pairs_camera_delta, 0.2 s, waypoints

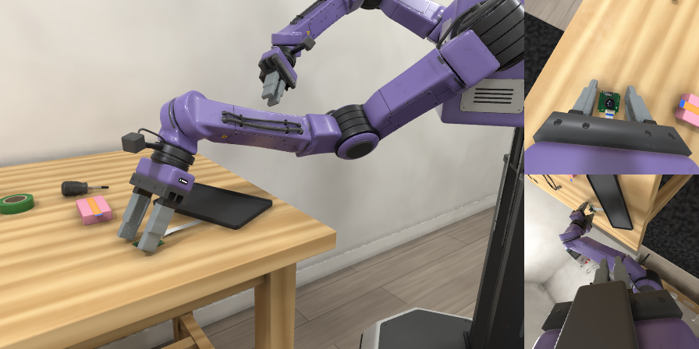R 20 -176 854, -20 77 -60, 55 60 58, 13. L -197 99 599, -37 92 -13, -75 -21 62, 50. Camera 309, 0 -95 -33

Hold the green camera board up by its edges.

L: position x=+0 y=+5 z=+1 rotation rx=+0.0 ry=+0.0 rz=+0.1
